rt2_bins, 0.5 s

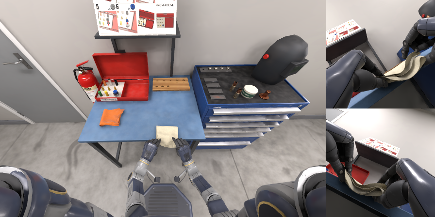R 408 -66 866, 86 46 -21, 19 10 98, 5, tips 15 32 125, 16 60 126, 6 43 74, -10 40 66, -21 39 59. L 404 23 861, 78 -38 -50, -45 22 -87, 0, tips 15 -39 126, 17 -54 126, 6 -45 63, -10 -43 56, -22 -42 51. Base. Head 0 52. Camera 107 -1 1572, 62 0 -79, 0 -100 0

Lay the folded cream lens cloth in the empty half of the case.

0 128 127 124 123 137 128 254 128 134 128 129 121 128 128 128 128 128 128 128 128 128 128 128 128 128 128 128 128 255 128 128 128 128 128 128 128 128 128 128 128 128 128 128 128 128 128 128 128 128
